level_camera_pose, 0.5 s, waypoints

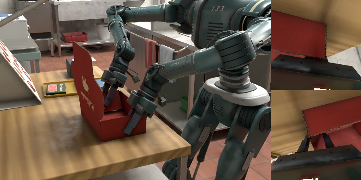R -123 479 1193, -40 81 -42, 52 -18 -84, 44. L -31 495 992, -52 82 -24, 42 0 -91, 15. Base. Camera 523, 0 34 94, 100 0 0
R469620548460581458552482416044 L492624498448582476542500409015 B500500500

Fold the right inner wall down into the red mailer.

R469621551448582476542500409024 L492625498448582476542500409015
